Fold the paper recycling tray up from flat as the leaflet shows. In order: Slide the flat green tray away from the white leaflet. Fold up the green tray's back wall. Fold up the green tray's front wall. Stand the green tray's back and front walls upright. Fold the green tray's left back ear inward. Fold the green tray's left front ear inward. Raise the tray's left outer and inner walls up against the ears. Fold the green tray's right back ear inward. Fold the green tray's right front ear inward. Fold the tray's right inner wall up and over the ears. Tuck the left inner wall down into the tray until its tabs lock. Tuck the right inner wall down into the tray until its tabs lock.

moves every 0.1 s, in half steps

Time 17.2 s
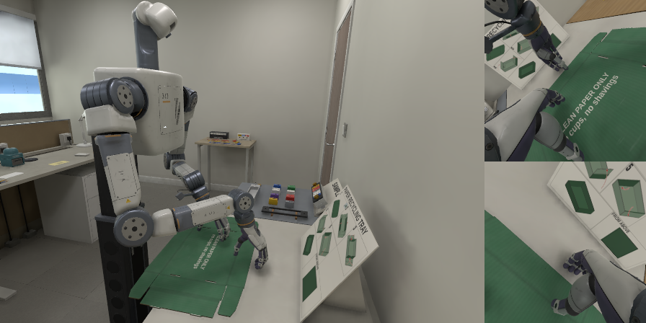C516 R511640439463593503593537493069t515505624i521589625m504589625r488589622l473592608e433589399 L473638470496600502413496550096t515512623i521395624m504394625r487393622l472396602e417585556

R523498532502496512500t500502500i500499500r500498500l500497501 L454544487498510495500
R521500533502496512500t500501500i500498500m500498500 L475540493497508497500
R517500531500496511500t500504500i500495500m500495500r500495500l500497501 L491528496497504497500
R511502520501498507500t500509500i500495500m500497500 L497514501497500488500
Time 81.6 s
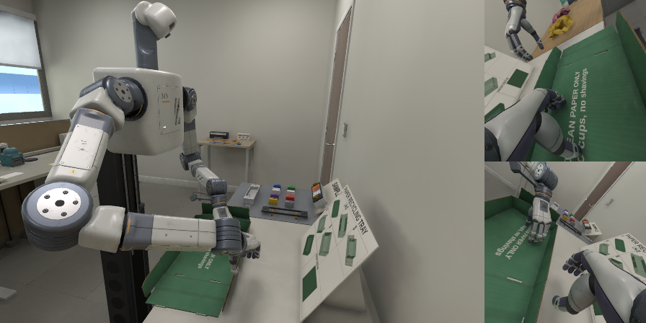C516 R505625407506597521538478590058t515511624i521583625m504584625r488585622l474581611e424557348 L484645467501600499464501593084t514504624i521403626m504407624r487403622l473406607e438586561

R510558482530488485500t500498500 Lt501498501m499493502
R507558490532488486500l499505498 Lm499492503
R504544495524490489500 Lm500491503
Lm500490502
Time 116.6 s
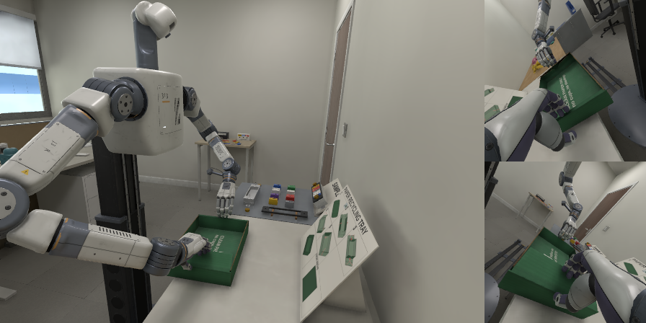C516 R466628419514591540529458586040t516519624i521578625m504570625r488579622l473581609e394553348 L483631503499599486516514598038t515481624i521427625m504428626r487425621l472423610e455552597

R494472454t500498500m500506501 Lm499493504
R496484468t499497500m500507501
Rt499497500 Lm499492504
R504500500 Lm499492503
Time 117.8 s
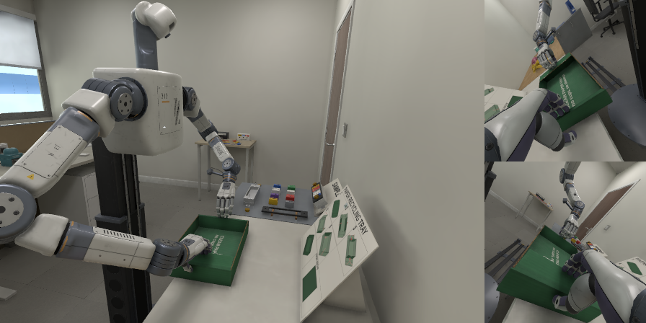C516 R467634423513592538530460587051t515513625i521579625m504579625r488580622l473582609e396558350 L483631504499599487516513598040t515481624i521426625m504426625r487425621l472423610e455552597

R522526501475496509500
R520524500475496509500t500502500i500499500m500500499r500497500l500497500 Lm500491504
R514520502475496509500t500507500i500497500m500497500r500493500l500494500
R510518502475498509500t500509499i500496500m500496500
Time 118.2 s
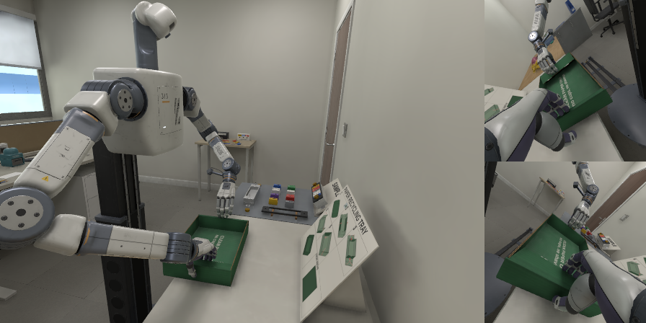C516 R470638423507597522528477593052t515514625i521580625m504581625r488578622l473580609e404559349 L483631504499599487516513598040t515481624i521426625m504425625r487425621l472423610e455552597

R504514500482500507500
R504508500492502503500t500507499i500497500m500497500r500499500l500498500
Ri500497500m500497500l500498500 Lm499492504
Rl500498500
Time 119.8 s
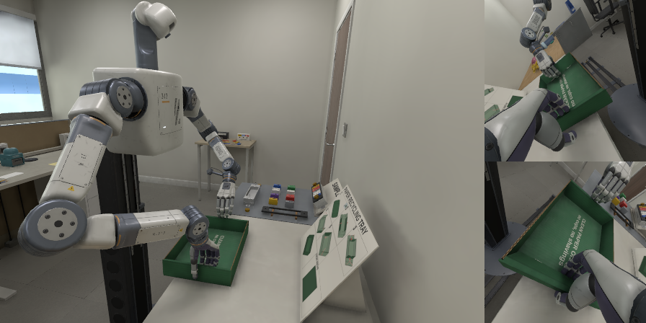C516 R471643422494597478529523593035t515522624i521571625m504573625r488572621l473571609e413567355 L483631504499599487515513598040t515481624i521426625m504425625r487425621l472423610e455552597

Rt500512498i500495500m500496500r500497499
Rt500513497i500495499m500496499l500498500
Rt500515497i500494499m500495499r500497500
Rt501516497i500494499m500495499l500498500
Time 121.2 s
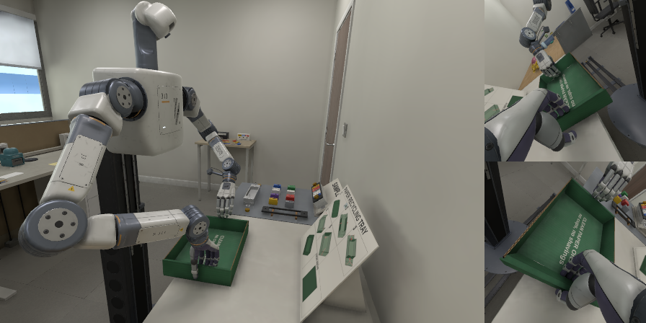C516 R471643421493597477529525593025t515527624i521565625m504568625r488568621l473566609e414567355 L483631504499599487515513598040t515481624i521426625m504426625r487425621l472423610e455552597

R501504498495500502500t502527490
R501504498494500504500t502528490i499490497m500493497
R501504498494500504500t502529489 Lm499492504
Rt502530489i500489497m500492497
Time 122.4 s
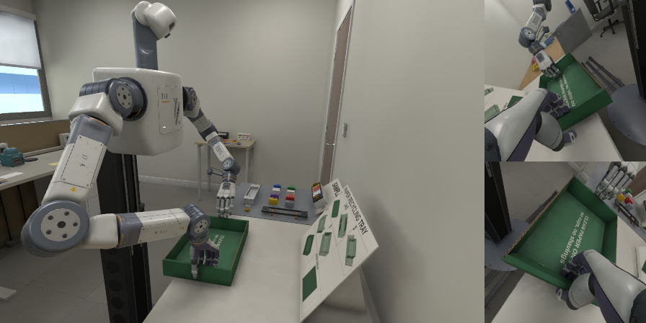C516 R470643420492596473528528592022t515529623i521564624m504567625r487568621l473566609e414568356 L483631503499599487516513598040t515481624i521426625m504426625r487425621l472423610e455552597

R503504499495500502500
hold
Rt503532486r501495499
hold
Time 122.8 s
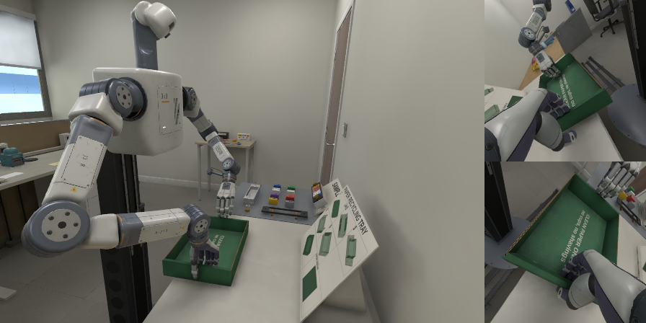C516 R470643420492595471528530591018t516532623i521562624m504566624r488566620l473566609e414568356 L483631503499599487516513598040t515481624i521426625m504426625r487425621l472423610e455552597

hold
hold
Rt502533485i499485495m501489496r500496499l500499500 Lm500490504
R501500507499500502500m501488496l500496500
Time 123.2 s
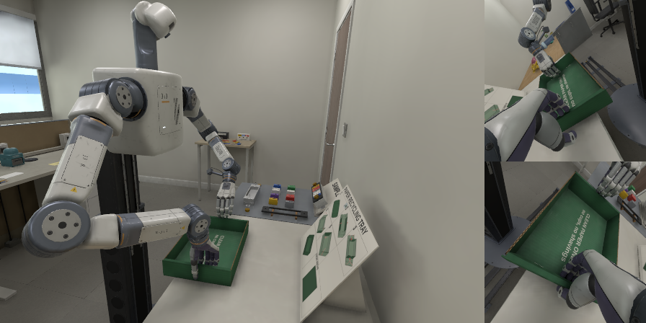C516 R470643419492595471528530591014t516533622i521561623m504564624r488564620l473566609e415568356 L483631503499599487516513598040t515481624i521426625m504426625r487425621l472423610e455552597

R501500507497500503500
hold
R502500510t502529487m500491496r500497500
Rt501527488i499490496m500492496 Lm499490504
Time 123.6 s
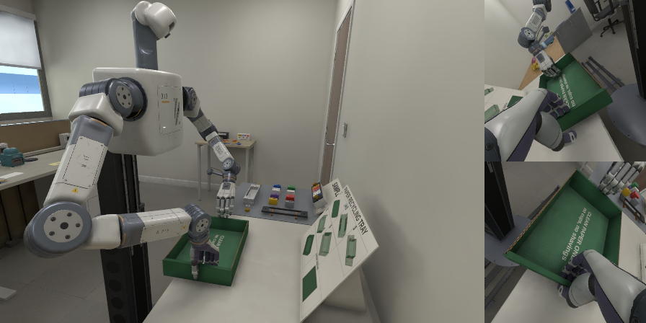C516 R470644419491594469528533590009t516536622i521558623m504562624r488562620l473562609e415568357 L483631503499599487515513598040t515481624i521426625m504426625r487425621l472423610e455552597

Rt501524490i499491497m500493497
R502498510504500500500t501525489r500497500 Lm499489504
R501498507514500497500t502528487i500489496m501492496r500496499
R500498504527498494500t503532485i500486495m501489495l500498500
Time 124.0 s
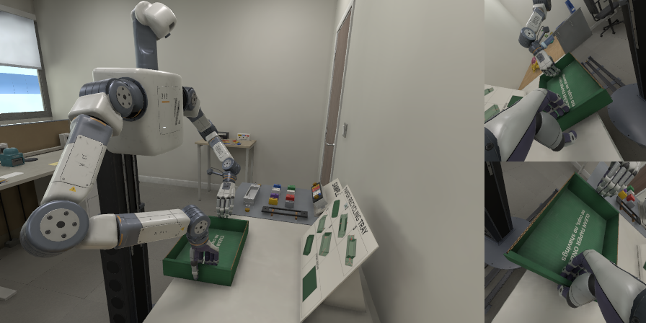C516 R470643419492596474529527592008t515535622i521557623m505560623r488561620l473562609e414567356 L483631504499599487515513598040t515481624i521426625m504425625r487425621l472423610e455552597

R500498500533498490500r500496499l500497500
R499500497535500489500m500492497
R499500497534500491500t503532485i499488495m500492497r500496499l500498500
R500500496534500491500t504531485i499487495
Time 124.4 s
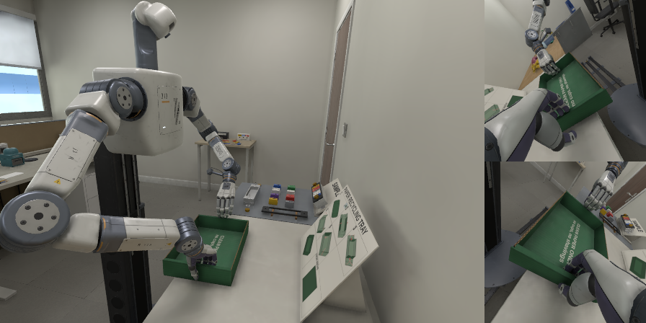C516 R470643418499600497529503596004t515539622i522556624m505559624r487560621l472561609e410561350 L483631504499599487515513598040t515481624i521426625m504425625r487425621l472423610e455552597

R501502498525502493500m500491496r501495498l500497499
R502502501i498486494r501494498 Lm499489505
Rt504529485m500490495l501495499
hold
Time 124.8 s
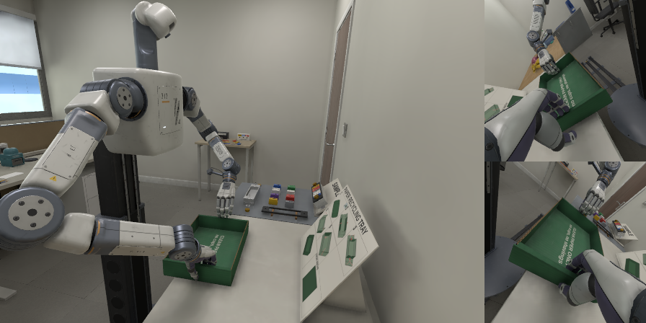C516 R470643418501600504529496596004t514539622i520557624m504559624r488561621l472562610e408559348 L483631504499599487515513598040t515481624i521426625m504425625r487425621l472423610e455552597

R503502503500500500500
R502504505490500502500
R503508508481502503500 Lm498489504
R503512508474502504500
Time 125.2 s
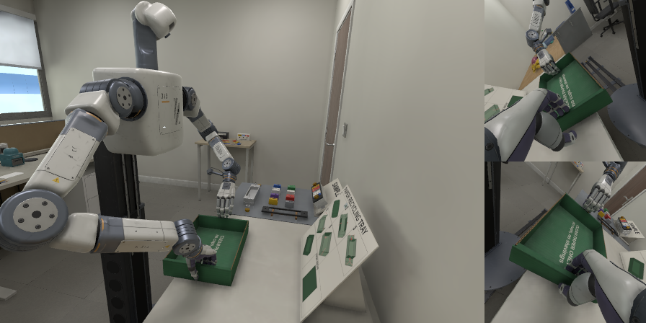C516 R470643418500600495529505596004t514539622i520556624m504558624r488560621l472561610e409560349 L483631504499599487515513598040t515481624i521426625m504426625r487425621l472423610e455552597

R503514508472502505500
R504518506475502507500 Lm499489504
R503520503481502505500t504525489i500489496m500493497r500496499
Rt501511497i500497499m500498500r500499500l500501500
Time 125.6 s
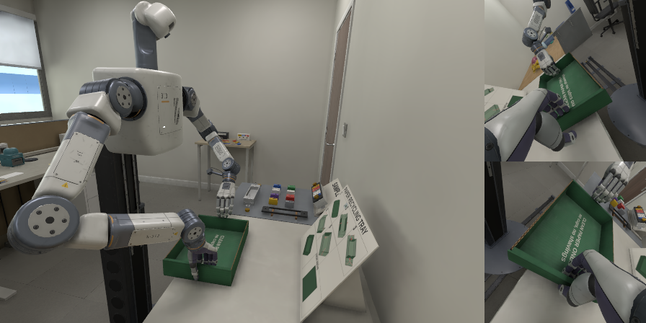C516 R470644419497598480529520594004t514536623i520555623m504557623r488558620l473558609e412564353 L483631504499599487515513598040t515481624i521426625m503425625r487425621l472423610e455552597

R503516499t500501500i500502501m500502501r500502501l499503500 Lm500490504
R502512496504500502500t500499499i500505501m500505501r500505501l499505500
R502502496509500499500t501503499i500501500m500501500r500501500l500501500
R500498496509500499500t501501499i500504501m500502500r500502500l500502500
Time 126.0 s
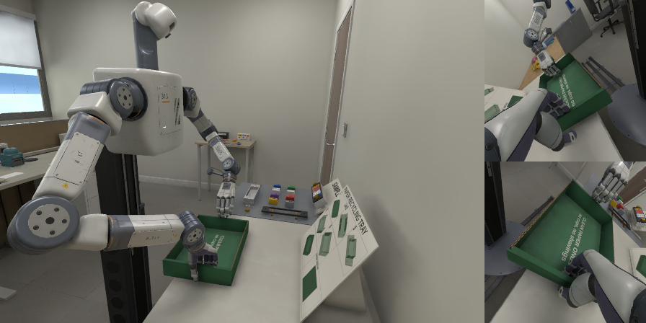C516 R470645419497598481529519594009t514534623i520556623m504560623r488561621l472562609e411564353 L483631504499599487515513598040t515481624i521426625m504425625r487425621l472423610e455552598

R501490498512500498500t500496499i500508501m500505500r500505500l500506500
R500466496516498498500t501488500i500516501m500511501r500510501l499513500
R499440493519496497500t501490501i500510501m500506501r500506501l500508500 L499520502506498501500t500502500i500498500m499488504r500497500l500497500
R496430485521494496500t501490502i500509501m500509501r500508500l501509500 L498496484506488502500m499487504
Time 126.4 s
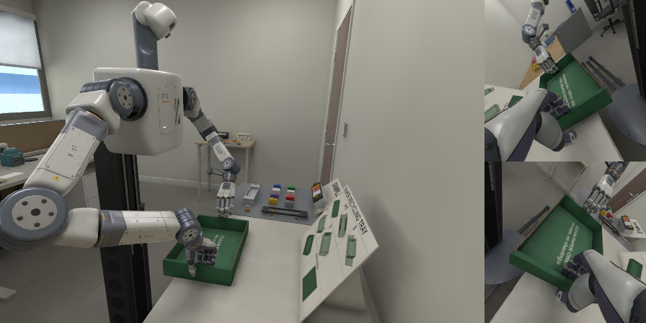C516 R470636418500600493527507596030t515524623i520570625m504568624r488569622l472572609e410559348 L483631504499599487514513598042t515481624i521425625m504425626r487424621l472422610e455552598

R492434479523494497500t500494501i501504501m500506501r500506500 L500470459504474502500t500505500i500496500m499484503r500495500l500496500
R484458471523492497500 L502460425502468501500m500495499r500497500e474546474
R479484467523494497500 L501468407500466500500t500505500i500495500m501504497r500496500l500496500e460576450
R485510474516496498500i500501500 L502488399498464499500m501506497r500497500
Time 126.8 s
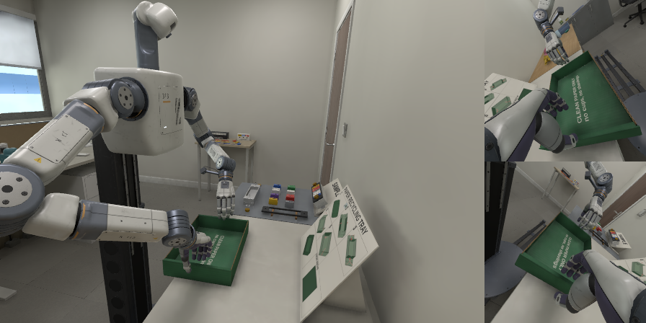C516 R467629414502600507523493597039t515520624i521573626m504574625r488575622l473576609e406547341 L484625491501599488495512599054t515486624i521421625m504414627r487420621l472418610e451561592

R492524488 L506504400496464498500t500504500i500495500m500502498r500496500l500495500
R500528496 L508520405496464498500i500497500r500497500
R500528496 L509532414496466498500t500503500r500497500
R498532490m500502501 L511544429498466499500i500499500
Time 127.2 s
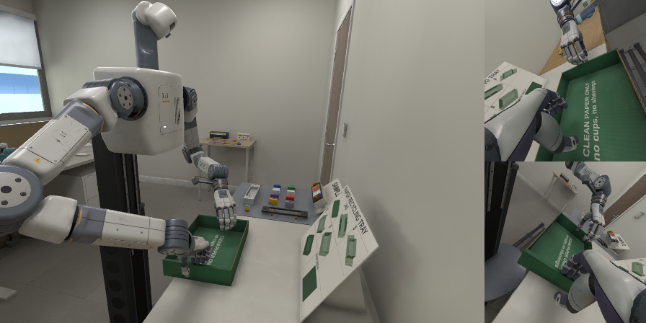C516 R466631413503599512522488597038t515520624i521573625m504573624r488575622l473577609e405547342 L485628471505599486470515594058t515490624i521417625m504416625r487416621l472413610e439579573

R497536488m499502502 L512552438498466499500
R497540486m499502503 L516560452496466498500
R497542486i500501501m499502504 L518560469497466497500
L513542484499478497500
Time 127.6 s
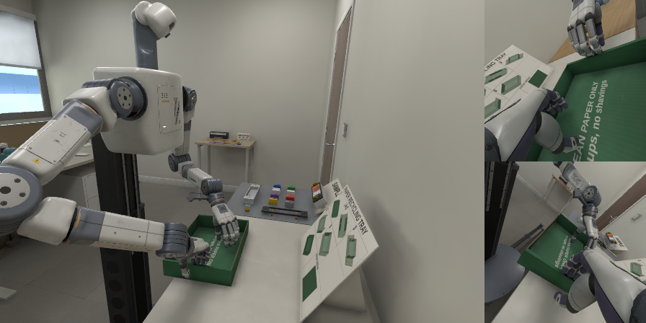C516 R466632413504599514522486596039t515520624i521574625m504574622r488575622l473577609e405548342 L488639461509598485448517584060t515491624i521416626m504416625r487415621l472413610e425587555

Rm499502505
R497540486i500502501 L505504498
Rm499502506
hold
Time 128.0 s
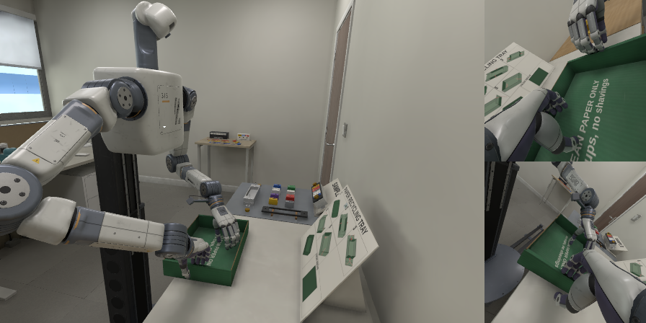C516 R466632413504599514522485596039t515520624i521574625m504574622r488575622l473577609e404548342 L488642461510598485445518582060t515491624i521416626m504416625r487415621l472413610e423587553

Rm499503507
L504502495
Rm499504507 L505502493
hold
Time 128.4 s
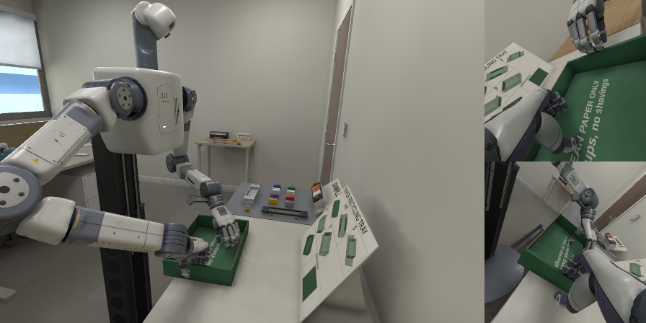C516 R466632412505599514522485596039t515520624i521574625m504574623r488575622l473577609e404547342 L488641461510598485446518582060t515491624i521416626m504416625r487415621l472413610e423587553

hold
Rm499503507
hold
R498526490
R502492496
R507458499493506506500t500491501i500511500m498513506r500509500l500509500 L516500494
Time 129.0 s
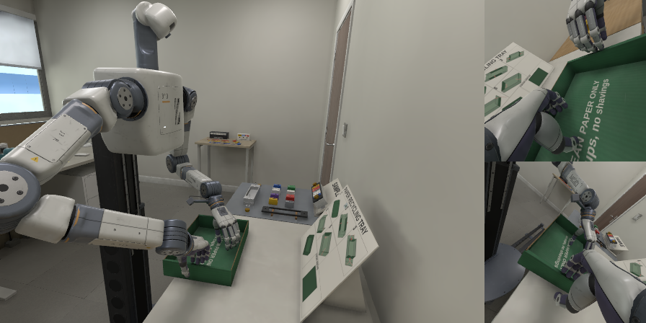C516 R466630412503599512522487597042t515519624i521576626m504576629r488575622l473577609e404546341 L489642460510598485446518582060t515491624i521416626m504416625r487415621l472413610e423588553

R517430496500518500500i500508499m499514502 L539500491
R528420486505526498500m500507497 L559498490500498500500
R545434471508530497500t500488500i500510500m501509496r500512500l500508499 L568500490
R562452461509532495500t500493499i500505500m501503496r500506500l500505500 L568500488
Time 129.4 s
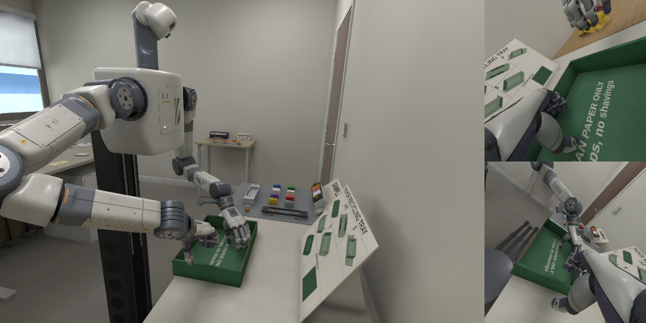C516 R474615408508599515540483590067t515506625i521588626m503589627r488589622l473590609e403537337 L500641458510598486445518582060t515491624i521416626m504416625r487415621l472413610e431590550

R568468458509532495500t500485499i500513500m501512498r500513500l500510497 L569502486
R565482460511532496500i500510500r500510500l500509496 L553482494t500504500i500495500m500495500r500496500l501498500
R560492463511532496500 L521442511496502498500
R544496473509526495500 L496412535493504497500t500508500i500492500m500492500r500492500l500494498e497486547
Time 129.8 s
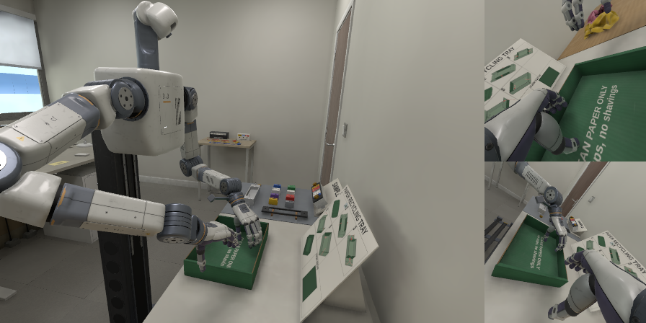C516 R486611401514597519556476579089t515495624i521599626m504598625r488599622l473597606e403535337 L509637457510598485445518582066t515493624i521412626m504412625r487412621l473412609e441590550

R522498485 L492406560493506495500l499494498
L499418578493506495500t500509500i500492500m500492500r500492500l499491497
L505434589493504497500t500506500i500495500
L508450593493504497500t500506500i500495500m500494500r500495500l500495498
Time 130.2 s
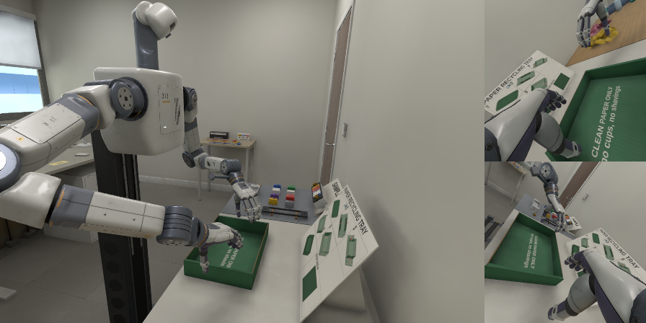C516 R489611399516597520560474575090t515494624i521600626m504599625r488600622l473597606e403536337 L508619472513597479449524582085t515503624i521403626m504404625r487403622l472404607e441583567

L511462590493504497500
L513470586493506495500
L513478582495506496500
L512486564494504498500
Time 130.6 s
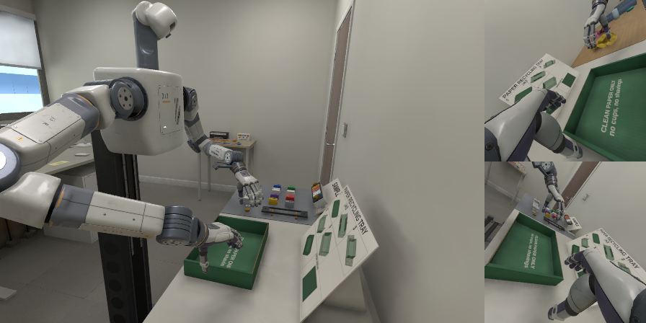C516 R489611399516597520560474575090t515494624i521600626m504599625r488600622l473597606e403536337 L511611492515595474453530583091t515506624i521401626m504400625r487401622l472400605e444567588

L507494534
hold
hold
R500500500
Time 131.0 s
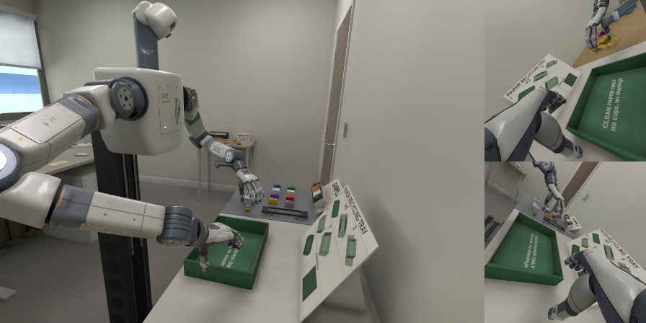C516 R489611399516597520560474575090t515494624i521600626m504599625r488600622l473597606e403536337 L512611494515595473454531583091t515506624i521401626m504400625r487401622l472400605e445562592

hold
L499502502
L498500504
hold
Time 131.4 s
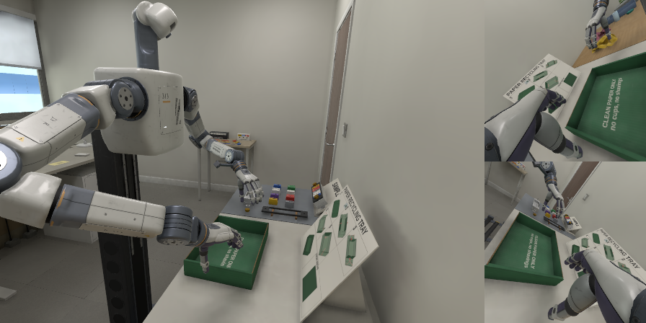C516 R489611399516597520560474575090t515494624i521600626m504599625r488600622l473597606e403536337 L511611495515595473454531583091t515506624i521401626m504400625r487401622l472400605e445562592

hold
hold
hold
L500502500
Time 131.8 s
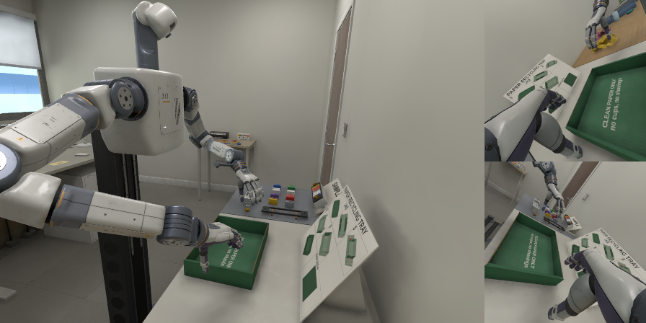C516 R489611399516597520560474575090t515494624i521600626m504599625r488600622l473597606e403536337 L511611494515595473454531583091t515506624i521401626m504400625r487401622l472400605e445562592

hold
hold
hold
hold
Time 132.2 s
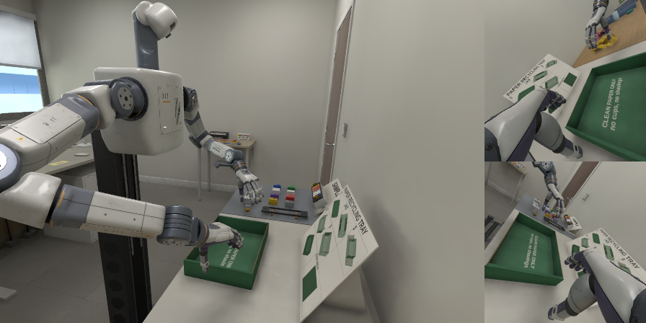C516 R489611399516597520560474575090t515494624i521600626m504599625r488600622l473597606e403536337 L511611494515595473454531583091t515506624i521401626m504400625r487401622l472400605e445562592

done
